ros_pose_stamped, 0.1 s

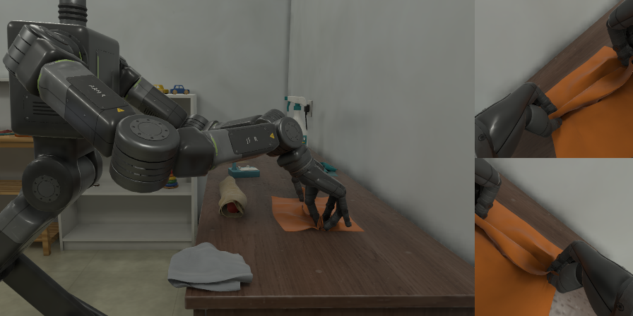R 602 -190 815, 2 5 -100, 100 3 2, 0, tips 14 36 123, 19 49 125, 4 48 124, -12 47 121, -27 88 110. L 610 -2 815, 1 -6 -100, -99 12 -2, 0, tips 14 -31 124, 18 -45 124, 4 -45 124, -12 -47 122, -27 -49 109. Base. Camera 375 -996 1108, 4 98 -18, 100 -4 1
right_pose: {position: {x: 0.6021, y: -0.1896, z: 0.8146}, orientation: {x: -0.695, y: -0.718, z: -0.025, w: 0.012}}
right_gripper: {position: 0.0000}
right_thumb: {thumb_x: 0.0137, thumb_y: 0.0362, thumb_z: 0.1234}
right_index: {index_x: 0.0191, index_y: 0.0487, index_z: 0.1249}
right_middle: {middle_x: 0.0035, middle_y: 0.0478, middle_z: 0.1242}
right_ring: {ring_x: -0.0121, ring_y: 0.0466, ring_z: 0.1214}
right_little: {little_x: -0.0272, little_y: 0.0881, little_z: 0.1095}
left_pose: {position: {x: 0.6105, y: -0.0023, z: 0.8146}, orientation: {x: 0.662, y: -0.749, z: 0.025, w: 0.016}}
left_gripper: {position: 0.0000}
left_thumb: {thumb_x: 0.0143, thumb_y: -0.0306, thumb_z: 0.1238}
left_index: {index_x: 0.0176, index_y: -0.0455, index_z: 0.1237}
left_middle: {middle_x: 0.0041, middle_y: -0.0446, middle_z: 0.1241}
left_ring: {ring_x: -0.0125, ring_y: -0.0474, ring_z: 0.1219}
left_little: {little_x: -0.0271, little_y: -0.0491, little_z: 0.1093}
base: {forward: 0.0000, left: 0.0000, turn_left: 0.000}

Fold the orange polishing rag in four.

right_pose: {position: {x: 0.6035, y: -0.1907, z: 0.8263}, orientation: {x: -0.695, y: -0.718, z: -0.037, w: 0.002}}
right_thumb: {thumb_x: 0.0166, thumb_y: 0.0534, thumb_z: 0.1169}
right_index: {index_x: 0.0199, index_y: 0.0372, index_z: 0.1195}
right_middle: {middle_x: 0.0041, middle_y: 0.0441, middle_z: 0.1223}
right_ring: {ring_x: -0.0121, ring_y: 0.0468, ring_z: 0.1215}
right_little: {little_x: -0.0271, little_y: 0.0894, little_z: 0.1095}
left_pose: {position: {x: 0.6125, y: -0.0002, z: 0.8259}, orientation: {x: 0.661, y: -0.749, z: 0.034, w: 0.004}}
left_thumb: {thumb_x: 0.0170, thumb_y: -0.0491, thumb_z: 0.1179}
left_index: {index_x: 0.0191, index_y: -0.0361, index_z: 0.1198}
left_middle: {middle_x: 0.0048, middle_y: -0.0416, middle_z: 0.1223}
left_ring: {ring_x: -0.0125, ring_y: -0.0482, ring_z: 0.1218}
left_little: {little_x: -0.0270, little_y: -0.0491, little_z: 0.1094}
base: {forward: 0.0000, left: -0.0001, turn_left: 0.000}
